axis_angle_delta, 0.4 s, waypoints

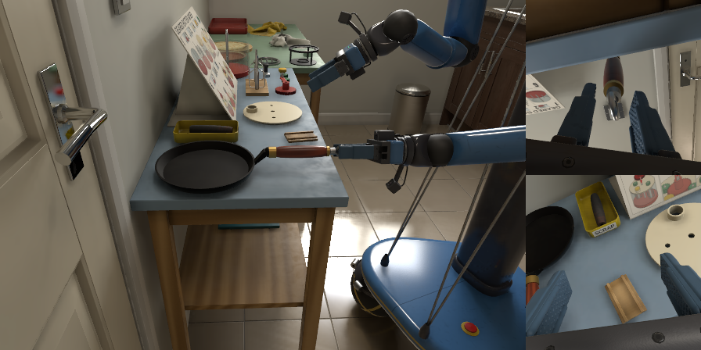R 451 -240 152, 73 -36 -58, -51 -85 -11, 94. L 469 -64 43, 95 -32 1, 29 88 38, 37. Base. Camera 911 543 418, -33 -79 -52, -93 37 1

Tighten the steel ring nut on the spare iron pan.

right position: 0.0 0.0 0.0; rotation: -0.59 0.48 0.65 0.2
left position: 0.0 0.0 0.0; rotation: -0.95 0.32 0.00 22.1; gripper: 0.0
base: 0.0 0.0 0.0
